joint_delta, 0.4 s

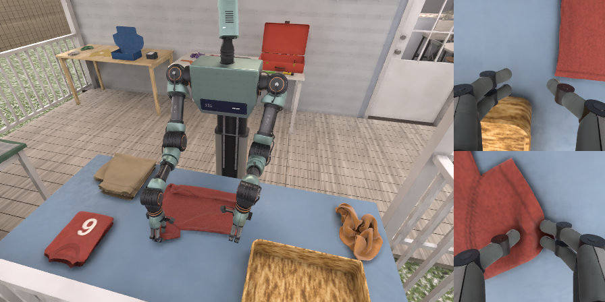R joints 33 -6 51 -4 -83 3, 585 -178 796, 2 2 -100, 100 0 2, 25, tips 0 -21 143, 12 21 145, -12 22 145. L joints 25 -6 80 2 -101 3, 564 159 891, 7 -14 -99, -100 0 -7, 45, tips 0 31 145, 12 -30 146, -12 -31 146. Torso joints 797. Base. Camera 1170 252 1761, -79 -18 -59, -22 97 1

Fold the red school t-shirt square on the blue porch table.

R498500498500503500475t500522491i500481494m500481494 L500500500500499500501t500500500i500500500m500500500 B500500500
